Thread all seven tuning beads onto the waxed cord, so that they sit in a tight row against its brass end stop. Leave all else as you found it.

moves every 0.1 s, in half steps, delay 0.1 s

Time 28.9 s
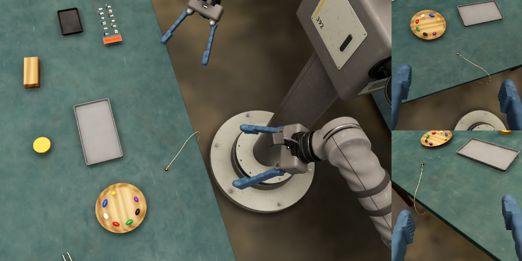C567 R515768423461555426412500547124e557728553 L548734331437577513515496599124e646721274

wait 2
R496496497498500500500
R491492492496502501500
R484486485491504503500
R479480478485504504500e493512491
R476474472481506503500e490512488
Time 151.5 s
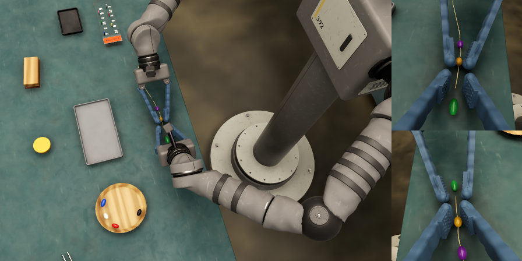C567 R502798380525558423405500469009e528749502 L504799375476562574595500531017e591730295

L499500506
hold
L500500500502498500483
hold
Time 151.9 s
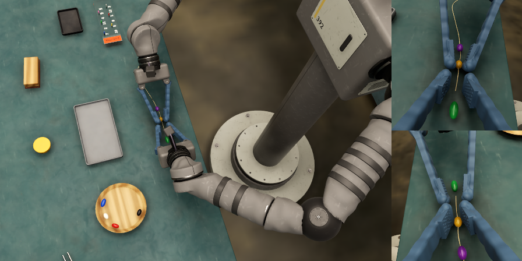C567 R502798380525558423405500469009e528749502 L503799376475559577595500531017e593733295

L500500500500500500500
hold
hold
hold
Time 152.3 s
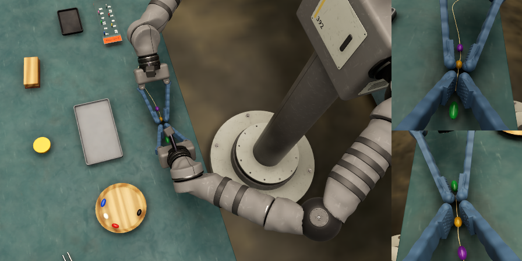C567 R502798380525558423405500469009e528749502 L503799376475559577595500531000e593733295

hold
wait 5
R500500502502500500500
R497502506506500501500
R496504512510500504500
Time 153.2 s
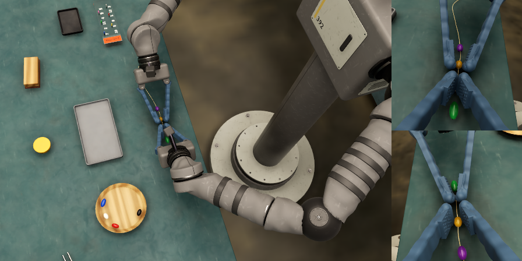C567 R502798380525559423405500469009e528749502 L503799376475559577595500531000e593733295

R493506515513500504500 L500502500500498500500
R493508517515500505500
R493506517515500505500
R495508517515500505515 L502500500500498500512
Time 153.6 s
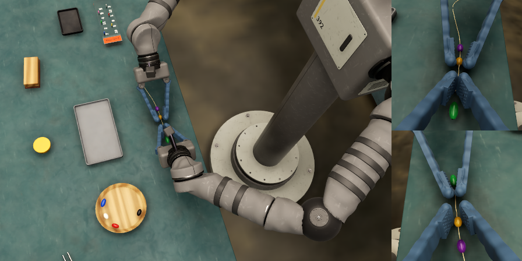C567 R501799383524565428405500469009e526746502 L503799376474559577595500532000e593733295

L502500500
hold
hold
hold
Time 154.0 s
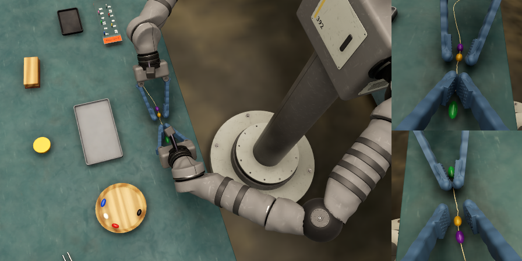C567 R501800384523569431405500469024e525744502 L504799376474559576595500532003e593733295

hold
hold
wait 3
R502500500502500500500 L500498500
R505498493515500505500 L500492498
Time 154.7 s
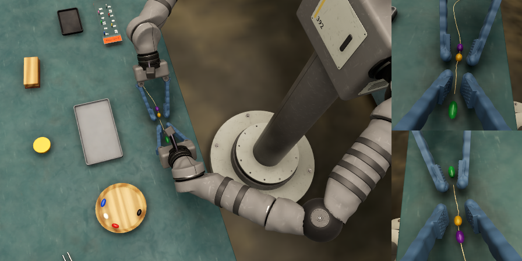C567 R501800384523569431405500469024e525744502 L504799376474559576595500532012e593733295

R507496485529498509500 L501482496500500500508
R507498479537498512500 L497470491
R503500480534500514500 L488464484
R502500486525500510500 L471462465495502495500e477460502
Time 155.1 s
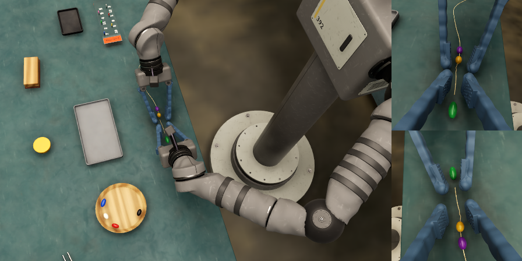C567 R502800382519581445405500468024e521737495 L503795375474559577595500532020e594731294

L451466441486502488500
L437478425477502480500
R500500500 L433492416470502475500
L431504412464502472500
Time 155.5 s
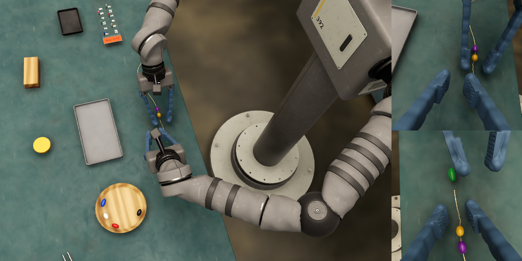C567 R502800381517585449405500468024e519735492 L494791364481568570595495531020e584722298

L431508412462502472500
L443508428467502476500
L458506447475502482500
L477504468
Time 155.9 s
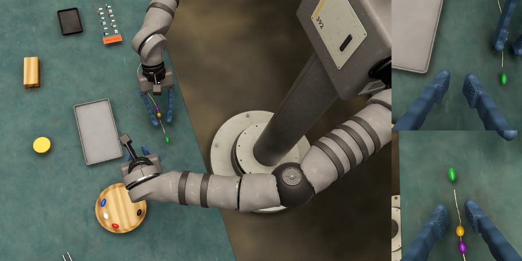C567 R502800381517585449405500468024e519735492 L484793351492582557594487532020e570717314

hold
hold
hold
hold
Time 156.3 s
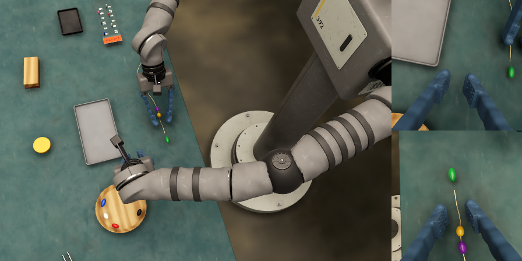C567 R502800381517585449405500468024e519735492 L483793349494584554594486532020e568716318

hold
R498504498506500501500
R499508496510500504500
R499510494513498504500
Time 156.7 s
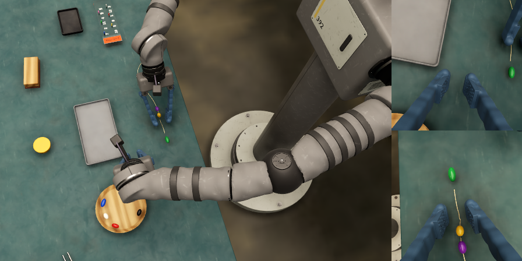C567 R502800381517585450405500468024e519735492 L483793349494584554594486532020e568716318

R499510496513498504476
R499508496
R498510498506500503500
hold
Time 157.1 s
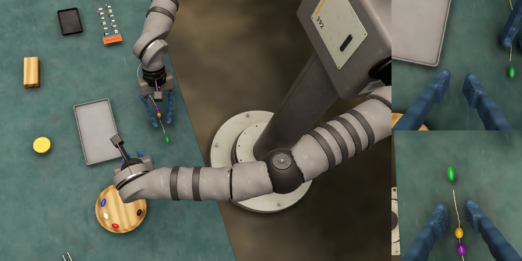C567 R502801380515589457406500467007e518732487 L483793349494584554594486532020e568716318

hold
hold
R500504498
hold
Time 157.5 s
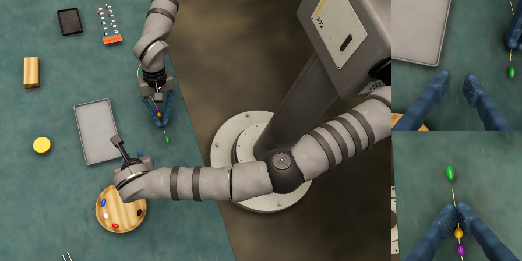C567 R502801380515589457406500467000e518732487 L483793349494584554594486532020e568716318

R500504498498500500500
R503500494494502497500
R503494492488504496500
R506494489487504496500
R506494489487504496500
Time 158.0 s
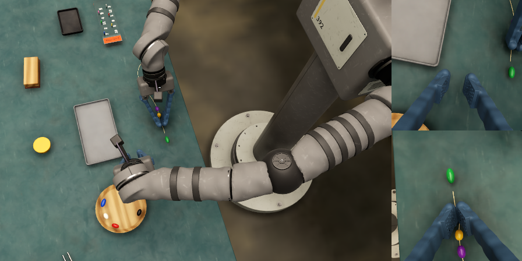C567 R502801379516587454405500468000e518733488 L483793349494584554594486532020e568716318

hold
R501498496494502499500
R500498498
hold
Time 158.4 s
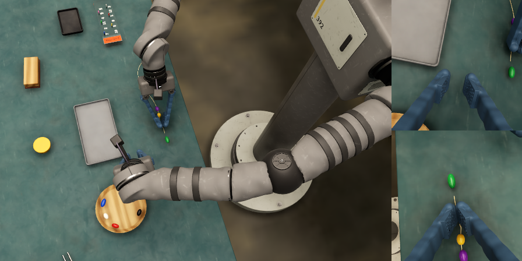C567 R503800378516585449405500470000e519736490 L483793349494584554594486532020e568716318

hold
R503496496
R503492494
R504490488
R504494487
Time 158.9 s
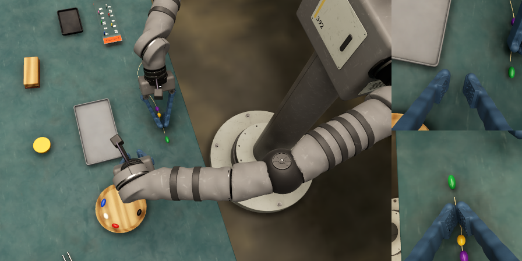C567 R503800378516585449405500470000e519735489 L483793349494584554594486532020e568716318

R504496488
hold
hold
hold
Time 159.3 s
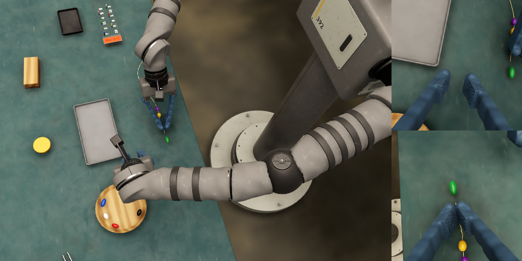C567 R504799376516585449405500470000e519735488 L483793349494584554594486532020e568716318

R500498500496500497500
R500496500490500496500
R500496500485500495500
R500496498481500495500
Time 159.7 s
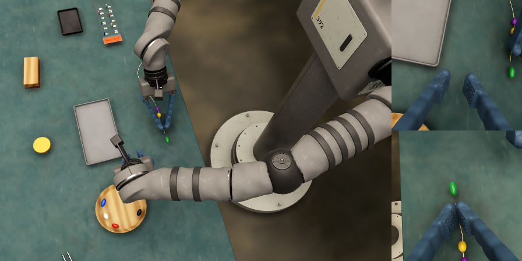C567 R504798376517582446405500470000e519737490 L483793349494584554594486532020e568716318

R501498496477500492500
R501500496477500492500
R498502498481500493500
R500502498485500495500
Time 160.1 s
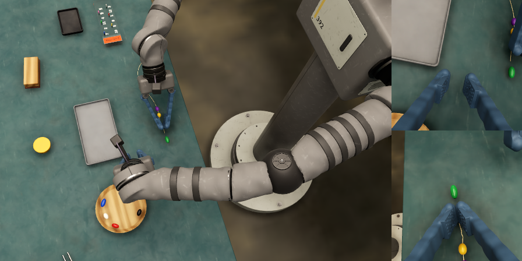C567 R504798375520574436405500470000e522742494 L483793349494584554594486532020e568716318

hold
hold
hold
hold
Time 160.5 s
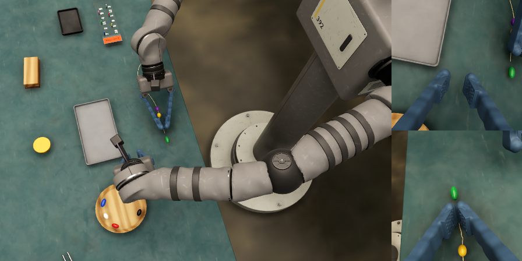C567 R504798375521571433405500470000e523743495 L483793349494584554594486532020e568716318

R500500500500500500520
hold
hold
hold
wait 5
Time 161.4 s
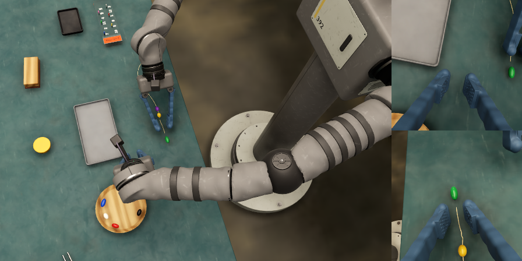C567 R504798375521571433405500470020e523743495 L483793349494584554594486532020e568716318

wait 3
R498502502504500501500
R497502508508500503500
R494504513515502505500
R493504521525502508500
R490508525531502509500
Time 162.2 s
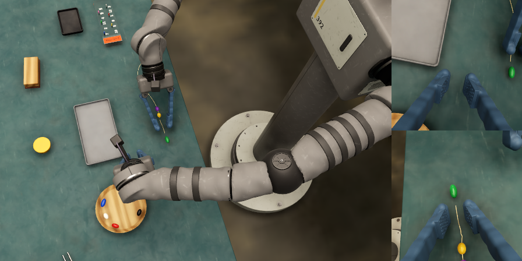C567 R503799376520574436405500470020e522742494 L483793349494584554594486532020e568716318

R490510525533502509500
R493512521531502509500
R493512515525502508500
R497510508517500505480
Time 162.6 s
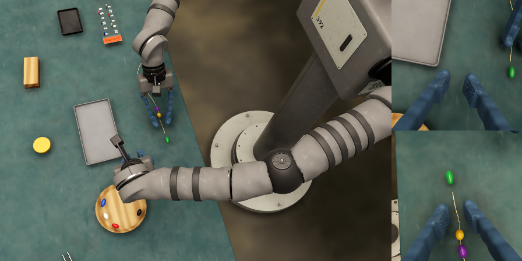C567 R502801380515586451404500471020e519734490 L483793349494584554594486532020e568716318

R497510506
hold
hold
R500506500500500500500
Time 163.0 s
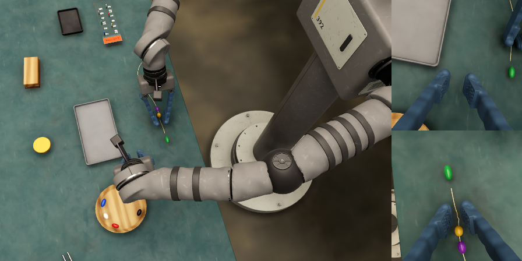C567 R501801381513589456404500471000e518733489 L483793349494584554594486532020e568716318

hold
hold
hold
R503502496496498499500
R501496494490496496500
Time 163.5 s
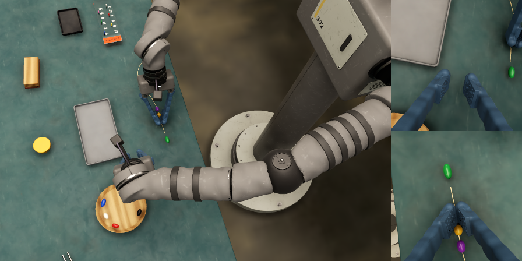C567 R501801381513589456404500471000e518733489 L483793349494584554594486532020e568716318

R502494488485494495500
R501492484483492495500
R500494488487494496500
R499496492
